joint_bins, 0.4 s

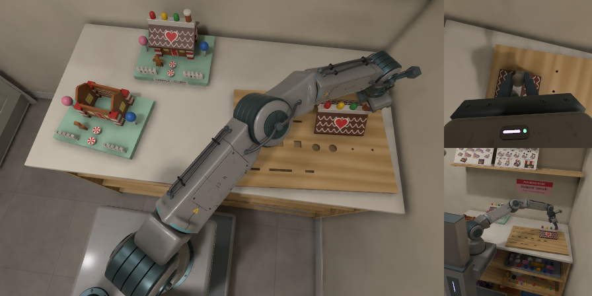R joints 29 71 -46 43 37 50 15, 606 -586 125, 16 -45 -88, -94 -34 0, 25. Torso joints 524. Base. Camera 144 -149 797, 34 5 -94, 13 -99 0

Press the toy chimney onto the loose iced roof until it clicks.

128 127 128 127 128 129 128 0 128 128 128 128
